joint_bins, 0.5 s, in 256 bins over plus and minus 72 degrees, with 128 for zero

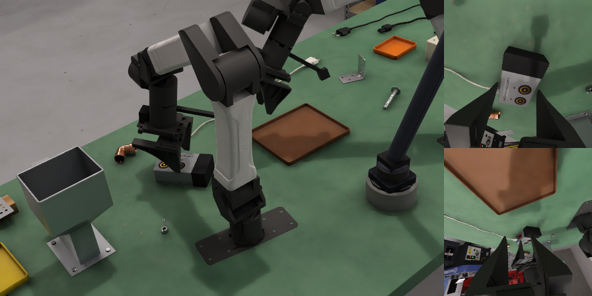R joints 57 26 79 45 74 -24, 296 113 108, 4 56 -83, -100 9 1, 45. L joints -10 -6 125 53 96 41, 296 330 54, 13 13 -98, -78 62 -2, 75. Camera -705 630 828, 75 -30 -59, -44 -89 -11

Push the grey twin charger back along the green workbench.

128 128 128 128 128 128 152 128 125 101 158 128 128 255
